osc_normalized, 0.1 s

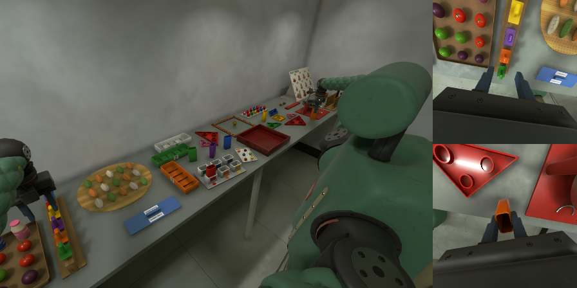R 173 -1190 897, 0 0 -100, 8 -100 0, 27. L 870 351 1002, 0 0 -100, -37 -93 0, 46. Base. Camera 227 491 1515, 36 -76 -54, -90 -44 2

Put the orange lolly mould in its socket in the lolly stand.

[0.028, 0.082, 0.129, 0.001, 0.003, 0.018, 0.61, -0.002, 0.002, 0.001, 0.000, 0.000, 0.000, 0.16, 0.000, 0.000, 0.000]
